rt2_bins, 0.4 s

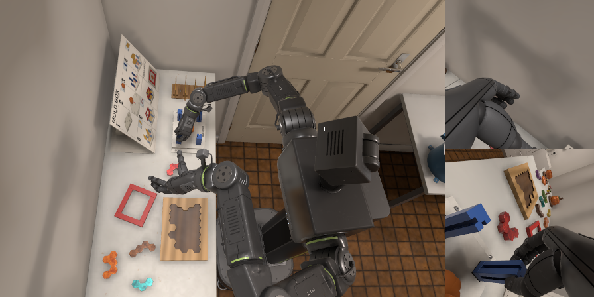R 406 -414 87, 45 -6 -89, 15 99 1, 16, tips 13 24 104, 20 52 105, 6 53 105, -9 35 47, -18 35 43. L 477 -92 569, 36 -78 -52, -77 -56 31, 81, tips 13 10 103, 18 -89 104, 3 -90 105, -11 -90 102, -24 -88 86. Base. Camera 487 236 1432, -17 -39 -91, -98 14 13

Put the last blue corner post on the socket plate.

0 129 128 118 128 128 128 252 128 128 128 128 128 128 128 128 128 128 128 128 128 128 128 128 128 128 128 128 128 0 128 128 128 128 128 128 128 128 128 128 128 128 128 128 128 128 128 128
